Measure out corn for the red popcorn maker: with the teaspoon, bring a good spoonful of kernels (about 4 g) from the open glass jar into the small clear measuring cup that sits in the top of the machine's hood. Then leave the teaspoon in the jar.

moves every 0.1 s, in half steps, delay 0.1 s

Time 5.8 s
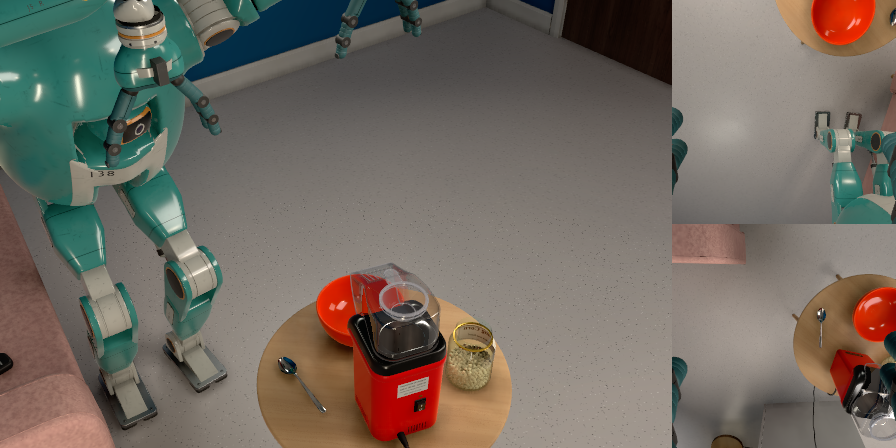C538 R437635470500600500582500558126t500425646i512574647m488574647e365597463 L514633542499600500418499443126t500575645i512426647m488426647e507608607

hold
R500504500e503514493 L500504500
R502516499e512544482 L502516499e503518498
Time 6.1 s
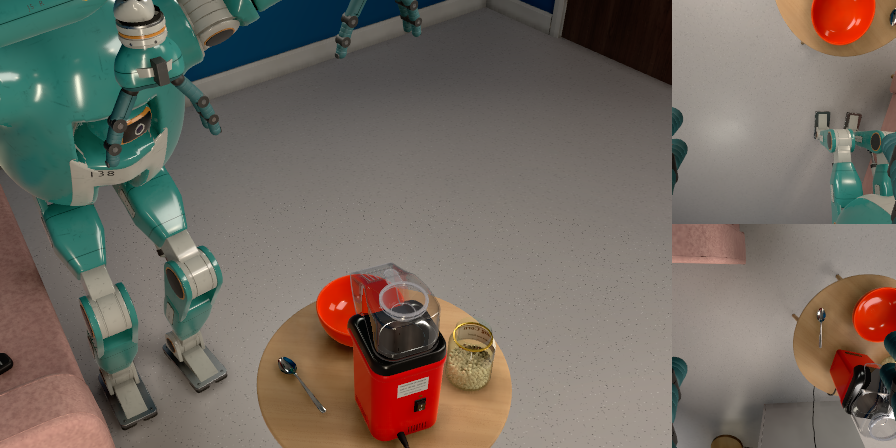C538 R437635470500600500582500558126t500425646i512574647m488574647e365597463 L514633542499600500418499443126t500575645i512426647m488426647e507608607

R501532497501500502500e520570475 L502530499e505532497
R501544497e521584474 L502544496501500502500e507544496
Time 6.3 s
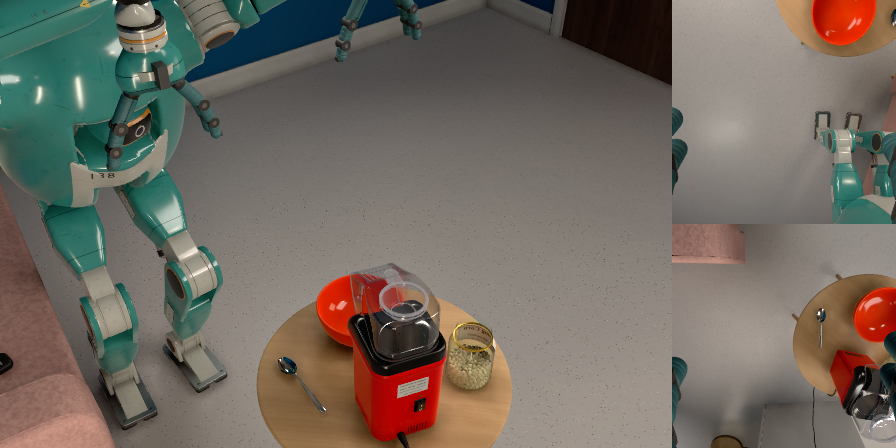C538 R437638470500600500582500558126t500425646i512574647m488574647e366601461 L514635542499600500418499443126t500575645i512426647m488426647e507609607

R500552500e521588474 L504560492502500503500e509550492
R500556500e520586475 L507570488504500502500e511552491
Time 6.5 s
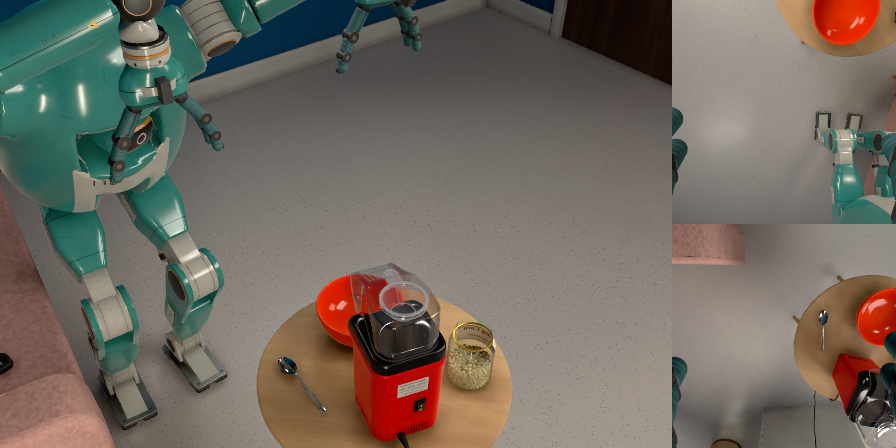C538 R437643470499600500582500558126t500425646i512574647m488574647e369610458 L514641541499600500418499443126t500575645i512426647m488426647e508614607

R501546497e515568483 L508562490504500502500e509546489
R501540497e509552489 L506554491504500502500e507544488
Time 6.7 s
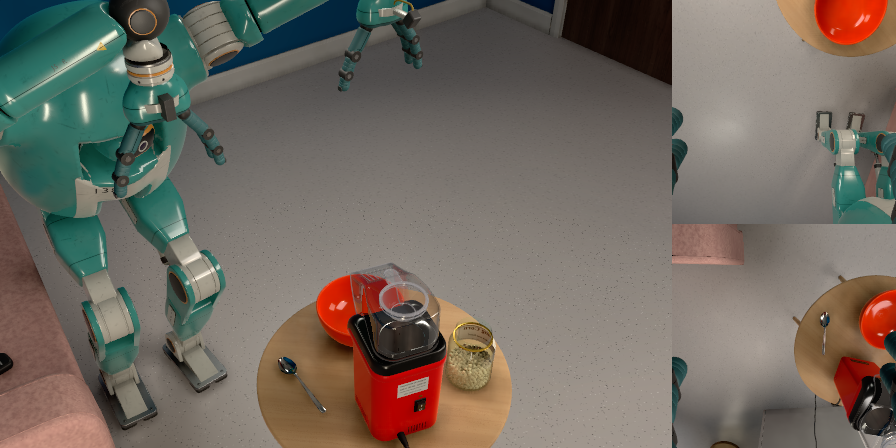C538 R437649470499600500582500558126t500425646i512574647m488574647e371620455 L515649540498600502418499443126t500575645i512426647m488426647e509620606

R500542500e507548488 L506558491504500502500e508548487
R500540500e505544489 L505556489504500502500e510548486
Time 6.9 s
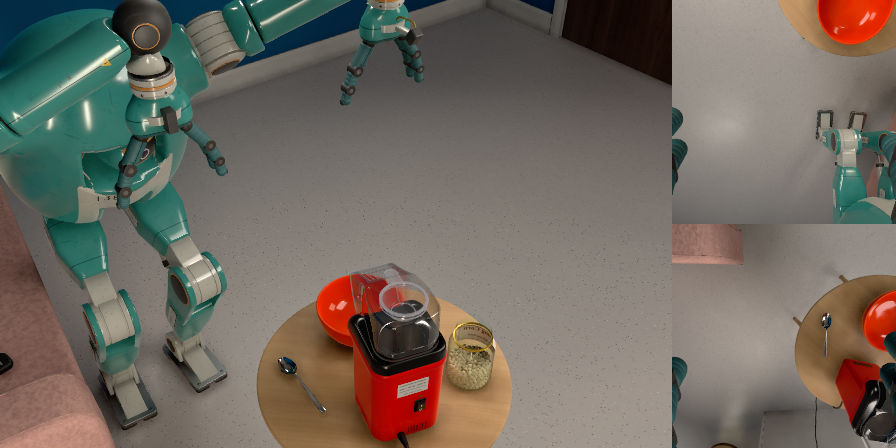C538 R437654470499600500582500558126t500425646i512574647m488574647e372626454 L516654539497600503418499443126t500575645i512426647m488426647e510625604

R500538500e503538491 L508554490504500502500e508546487
R500536500e502538492 L508554490504500502500e509546485
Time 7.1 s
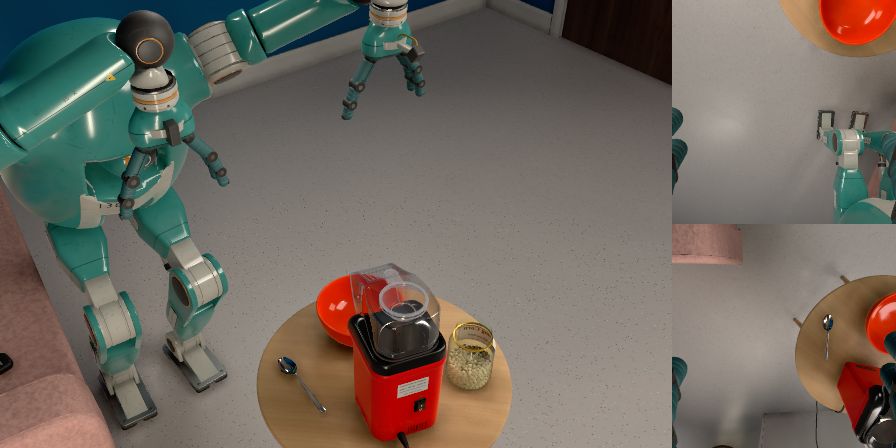C538 R437658470499600500582500558126t500425646i512574647m488574647e372631453 L516661538496600505418499443126t500575645i512426647m488426647e511630603

R500540500e503540491 L508558490505500504500e509550485
R500542500e503542491 L508564487505500504500e511554483
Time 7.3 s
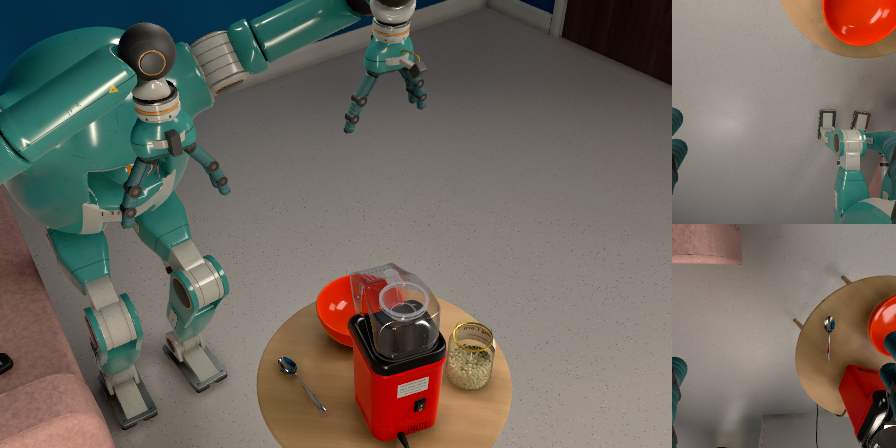C538 R437662470500600500582500558126t500425646i512574647m488574647e373635452 L517667537495600506418499443126t500575645i512426647m488426647e512635601

R498540501e503544491 L508566487504500502500e512556485
R498532504e504538492 L507556488502500503500e512554485
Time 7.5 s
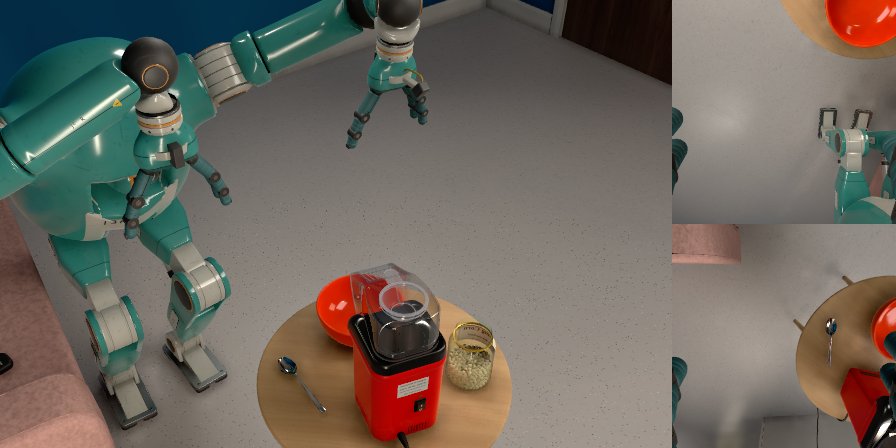C538 R437667470499600500582500558126t500425646i512574647m488574647e373640451 L518674536493599508418499443126t500575645i512426647m488426647e513641600

R498520504e504528495 L504538492502500503500e508544487
L503518498e504522492
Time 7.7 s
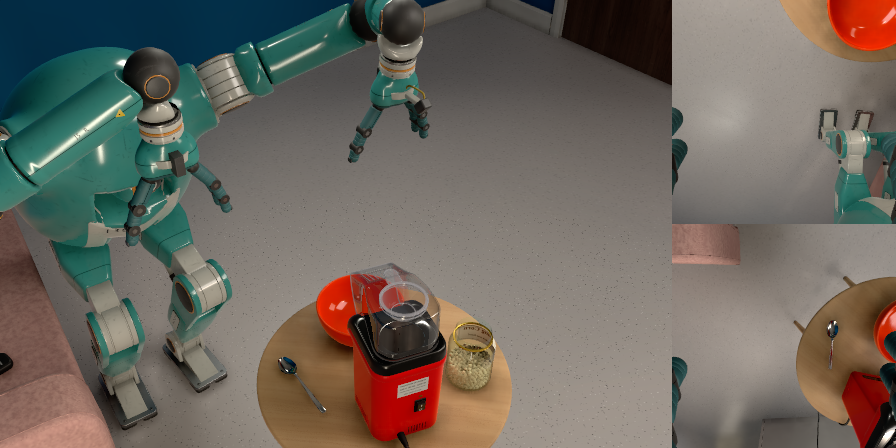C538 R437670470499600500582500558126t500425646i512574647m488574647e373644450 L519680534492599509418499443126t500575645i512426647m488426647e514647598

L500502500
R499498503499500498500
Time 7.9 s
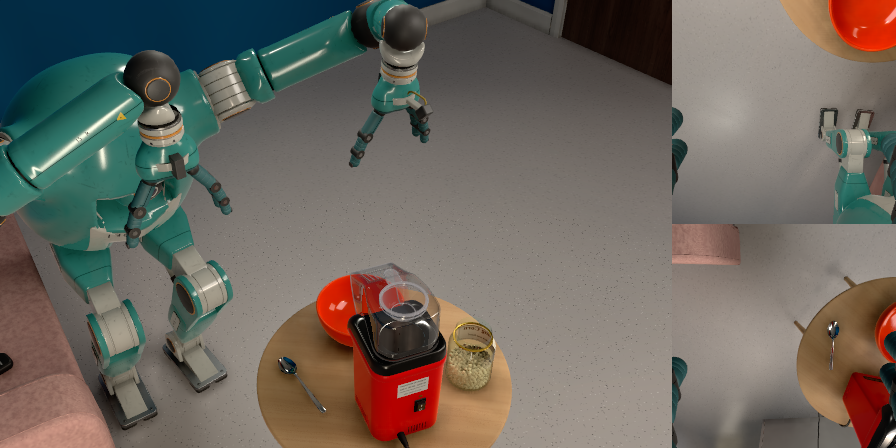C538 R437670470499600500582500558126t500425646i512574647m488574647e374646449 L519681534492599510418499443126t500575645i512426647m488426647e515650597

hold
hold
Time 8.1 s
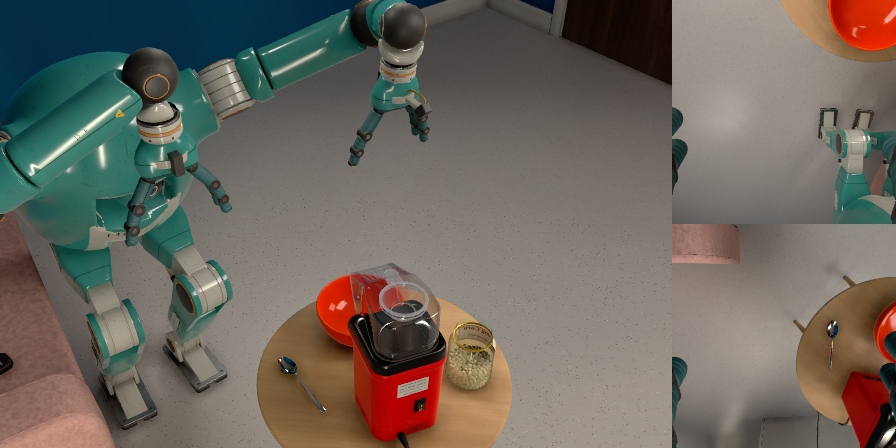C538 R437670471500600499582500558126t500425646i512574647m488574647e373645450 L519680534492599510418499443126t500575645i512426647m488426647e515649597

E500526
hold
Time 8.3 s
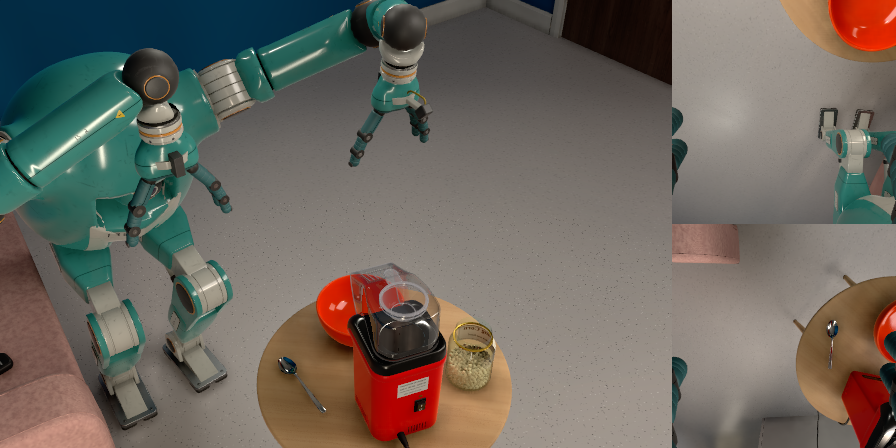C538 R437670470500600499582500558126t500425646i512574647m488574647e373645450 L519681534492599510418499443126t500575645i512426647m488426647e515649597

hold
hold
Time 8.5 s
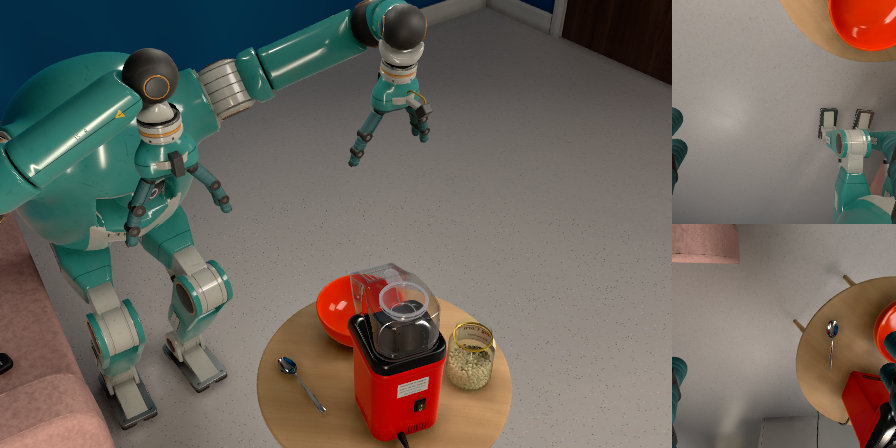C538 R437670470500600500582500558126t500425646i512574647m488574647e373645450 L519681534492599510418499443126t500575645i512426647m488426647e515649597

hold
hold
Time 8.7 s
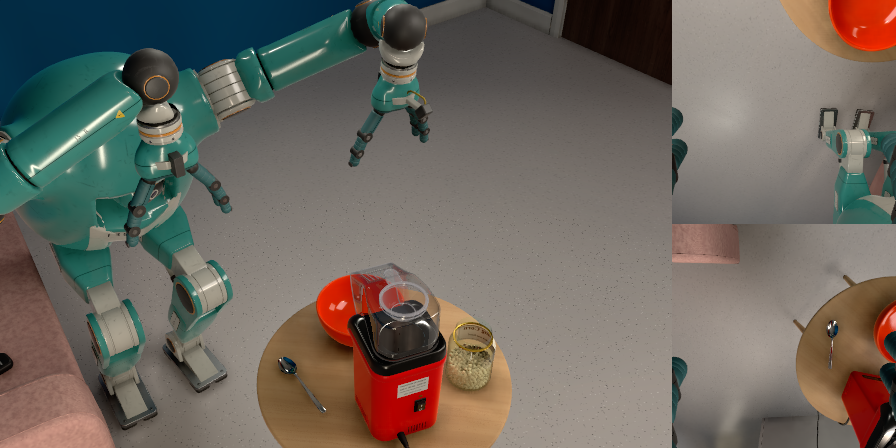C538 R437670470500600500582500558126t500425646i512574647m488574647e373646450 L519681534492599510418499443126t500575645i512426647m488426647e515649597

R503508498t500503500i500497500m500497500 Lt500497500i500504500m500504500
R509516496t500512500i500489500m500489500e501498502 Lt500488500i500512500m500512500
R518526495501500502500i500488500m500488500e502496503 Lt500488500i500512500m500512500
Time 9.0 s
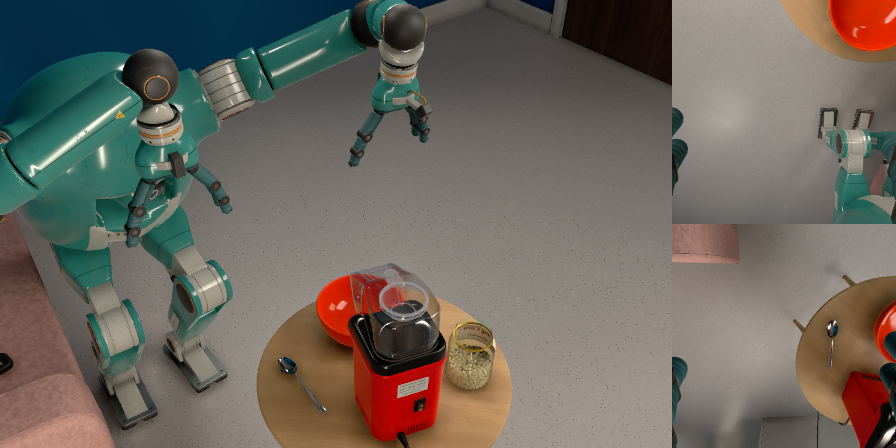C538 R437671470500600500582500558126t500426646i512573647m488573647e373646449 L519681534492599510418499443126t500574646i512427647m488427647e515649597

R524534493t500510499i500489499m500489499e508504502 Lt500490500i500511500m500511500
R529546493t500507499i500490499m500490499e515518497 Lt500493500i500511500m500511500
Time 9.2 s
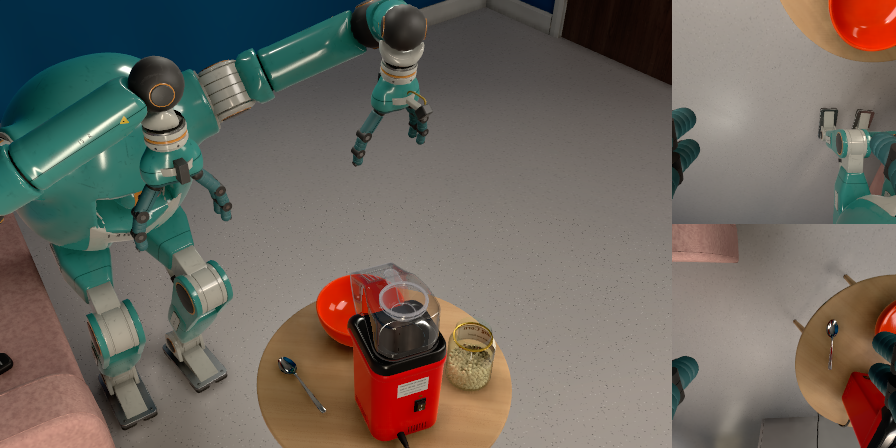C538 R439674470499600500582501557112t500435646i512564647m488564647e374645450 L519681534492599510418499443111t500565646i512436647m488436647e515650597

R534556490t500506500i500489500m500489500e519526497 Lt500494500i500511500m500511500
R538558489t500506500i500488500m500488500 Lt500494500i500511500m500511500
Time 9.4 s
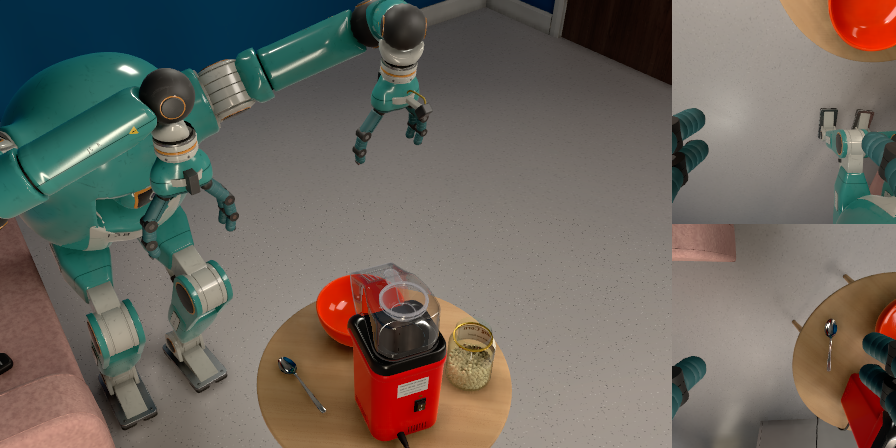C538 R442678469499600500582501558101t500439645i512558647m488558647e375647450 L519681534492599510418499443101t500561646i512442647m488442647e515650597

R537558490503500501500t500506500i500487500m500487500 Lt500494500i500511500m500511500
R537556490t500508500i500488500m500488500 Lt500493500i500511500m500511500
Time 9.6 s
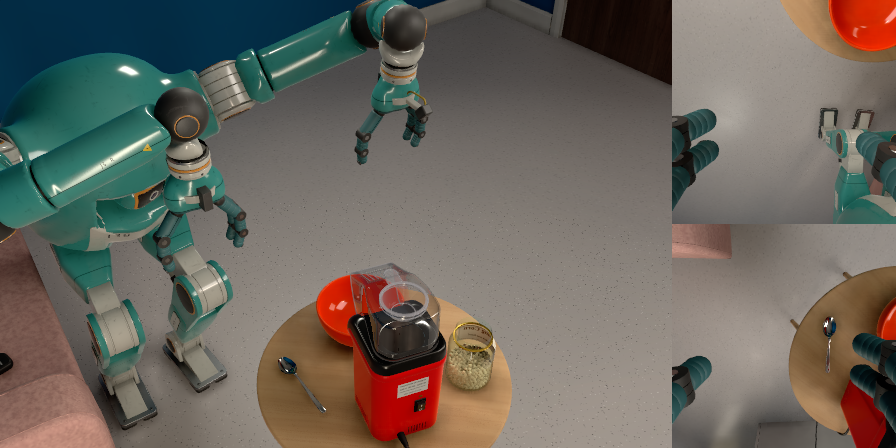C538 R446685468499600500582501558091t500443646i512551647m488551647e378650449 L519681534492599510418499443090t500557646i512449647m488449647e515650597

R536558489t500508500i500488500m500488500 Lt500492500i500511500m500511500
R537560490500500500500t500509500i500488500m500488500 Lt500491500i500512500m500512500
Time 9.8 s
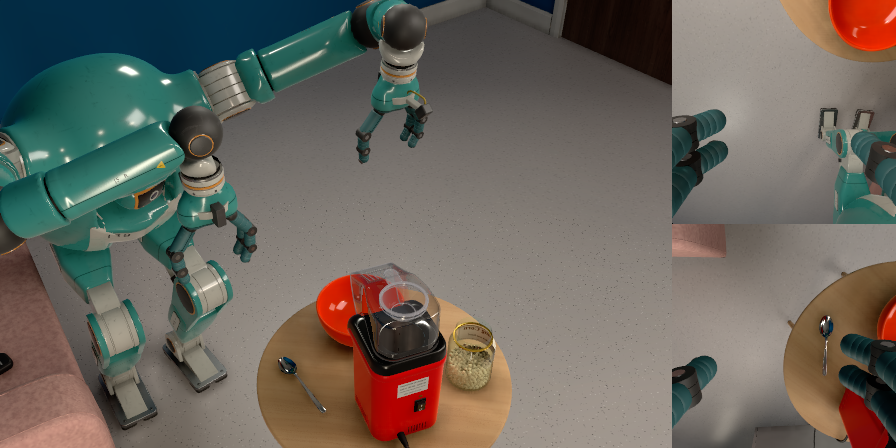C538 R450691467499600501582500558079t500447645i512543646m488543646e381654449 L519681534492599510418499443080t500553646i512456647m488456647e515650597

R537558490t500509500i500488500m500488500 Lt500491500i500512500m500512500
R537556490501500502500t500509500i500488500m500488500 Lt500491500i500512500m500512500
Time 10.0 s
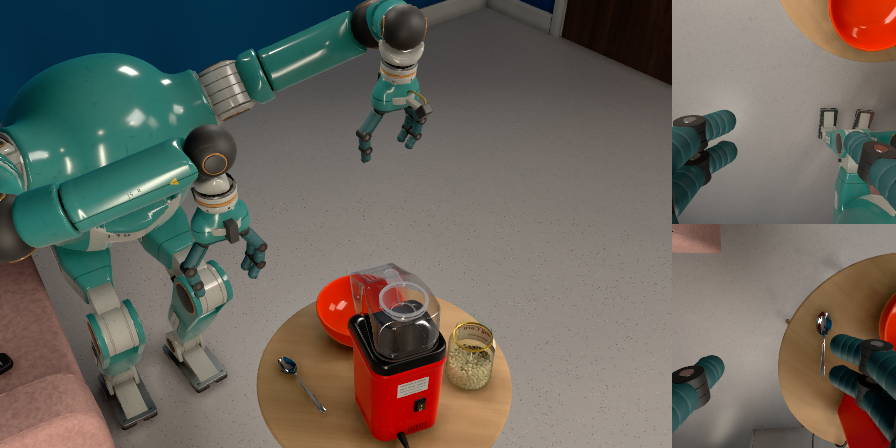C538 R454697466499600502582500558067t500452646i512536647m488536647e384657450 L519681534492599510418499443069t500548646i512462647m488462647e515650597

R537558490t500510500i500488500m500488500e528526510 Lt500491500i500511500m500511500
R536558489t500512500i500495500m500495500e525526510 Lt500489500i500506500m500506500
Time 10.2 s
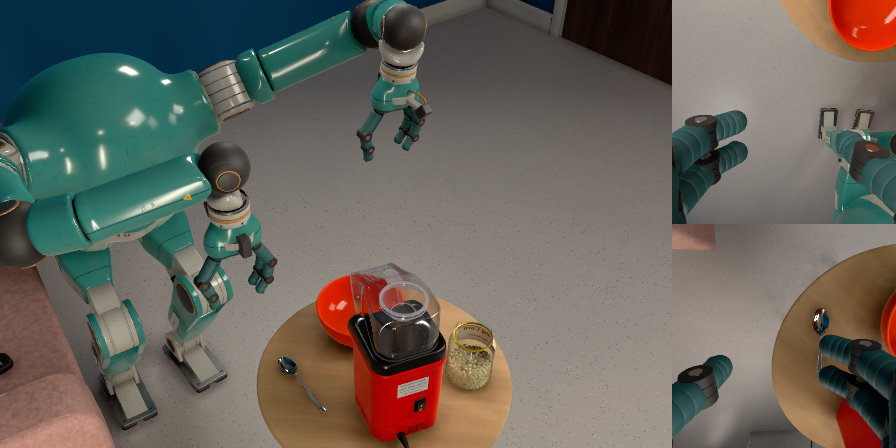C538 R458703465498600502582501558055t500458646i512529647m488529647e387661451 L519681534492599510418499443056t500543646i512469647m488469647e515650597

R536556489t500512500i500495500m500495500e527526511 Lt500488500i500504500m500504500
R537558490502500499500t500512500e530528513
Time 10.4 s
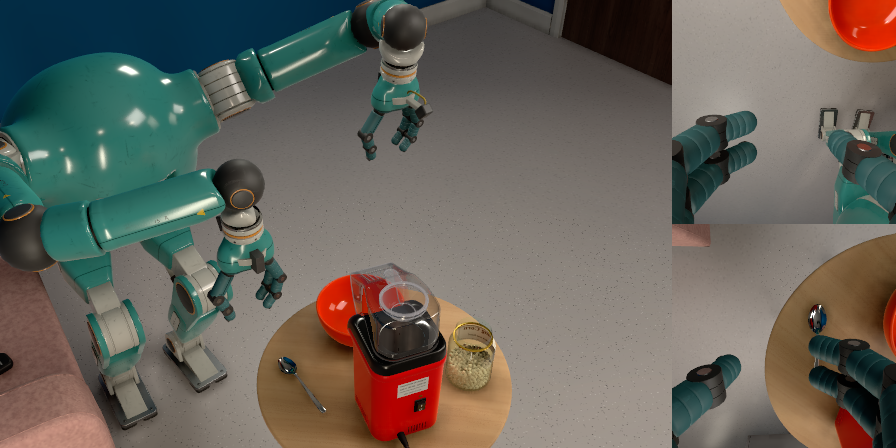C538 R462710464498600502582501558043t500464646i512524647m488524647e390663452 L519681534492599510418499443045t500537646i512475647m488475647e515650597

R537558490t500502499 Lt500494498i500506498m500506498
R536560489500500500500t500509497i500491497m500491497 Lt500496500i500501500m500501500
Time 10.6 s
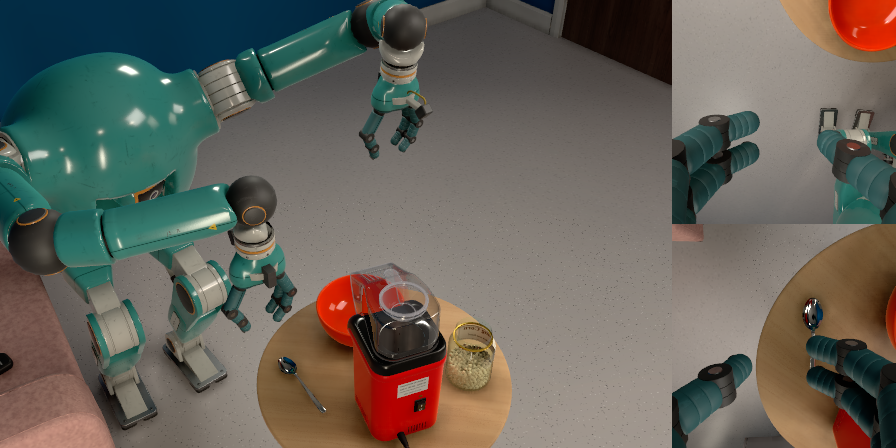C538 R466716462498600503582500558034t500472646i512522647m488522647e393666453 L519681534492599510418499443036t500530646i512476647m488476647e515650597

R537558490501500502500t500502500i500499500m500499500 Lt500493498i500504499m500504499
R537556490t500510498i500494498m500494498 Lt500488497i500507498m500507498
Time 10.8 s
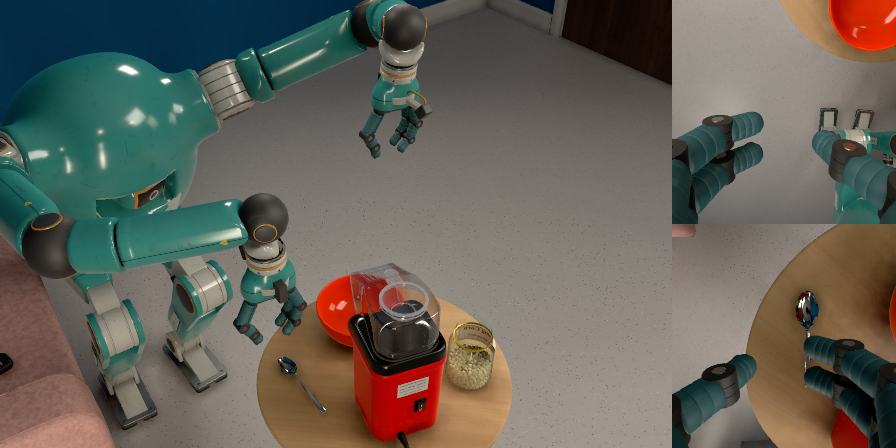C538 R469722461497600503582500558029t500474645i512520646m488520646e397670455 L519681534492599510418499443031t500527645i512479646m488479646e515650597

R534556490t500500501i500504501m500504501 Lt500499500i500498500m500498500
R528556491t500502500i500499500m500499500
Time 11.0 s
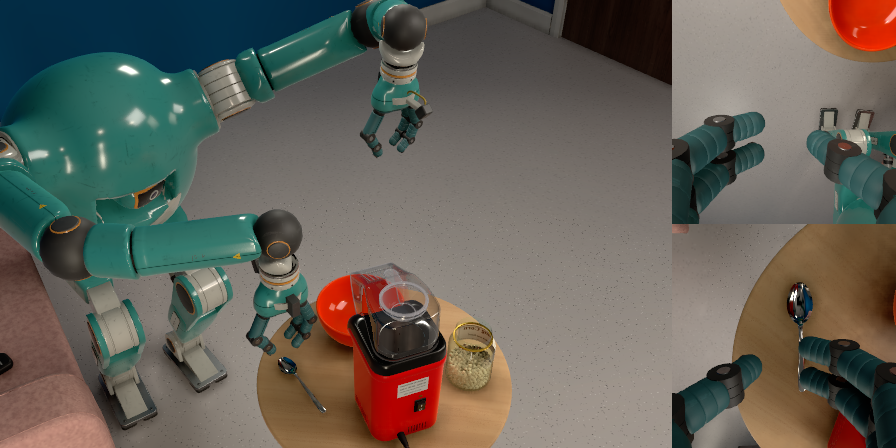C538 R474728460497600504582500558023t500478644i512518646m488518646e401674458 L519681534492599510418499443024t500522644i512481646m488481646e515650597

R523554495t500498501i500504501m500504501
R512546497t500499501i500503501m500503501
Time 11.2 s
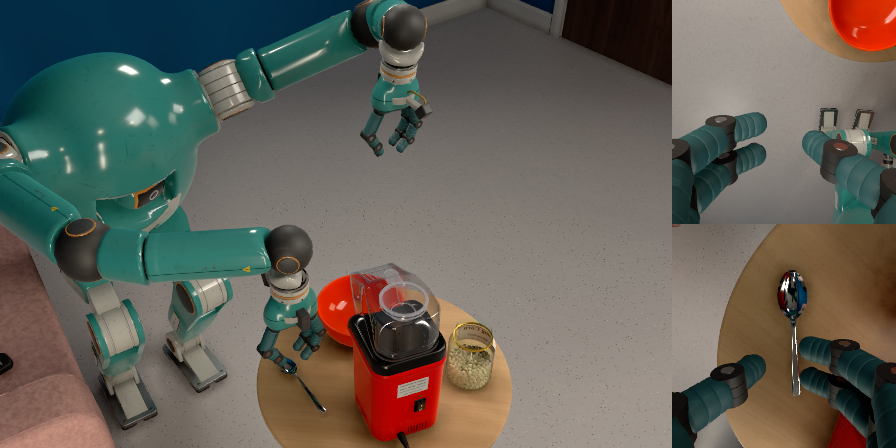C538 R477735459497600504582501558023t500479644i512518646m488518646e404677461 L519681534492599510418499443026t500522645i512479646m488479646e515650597

R508538497500500500500
R504526499
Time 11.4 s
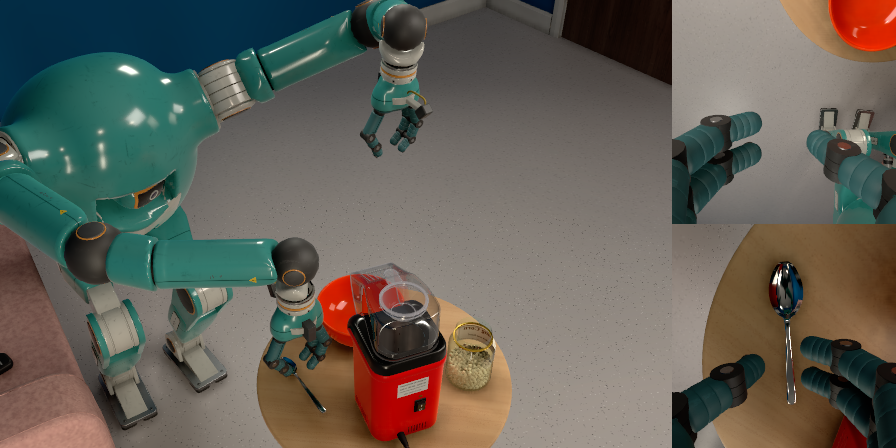C538 R478740459497600504582501558024t500478645i512520646m488520646e406680463 L519681534492599510418499443030t500524645i512477646m488477646e515650597

R501516502
R500508500
